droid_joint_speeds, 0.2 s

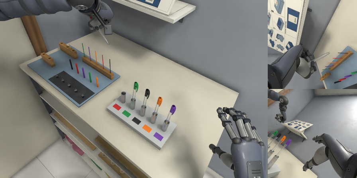R joints 11 61 -39 94 26 38 30, 542 -253 179, 68 60 -42, 31 28 91, 96, tips 15 -12 123, 21 106 124, 4 106 125, -13 107 122, -28 104 102. L joints 65 42 -64 105 23 -96 35, 610 270 255, 10 54 -84, -100 6 -7, 0, tips 18 -36 106, 19 -54 108, 7 -45 64, -10 -42 58, -22 -41 52. Torso joints 815. Base. Camera 214 -182 553, 58 38 -72, 61 -79 8

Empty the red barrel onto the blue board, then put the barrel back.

[0.00, 0.00, 0.00, 0.00, 0.00, 0.00, 0.00, 0.00, 0.000, 0.000, 0.000, 0.000, 0.000, 0.000, 0.000, 0.000, 0.000, 0.000, 0.000, 0.000, 0.000, 0.000, 0.000, 0.07, -0.03, -0.11, 0.15, 0.07, 0.06, -0.42, 1.00, 0.000, 0.000, 0.000, 0.000, 0.000, 0.000, 0.000, 0.000, 0.000, 0.000, 0.000, 0.000, 0.000, 0.000, 0.000, 0.000, 0.000, 0.000, 0.00]
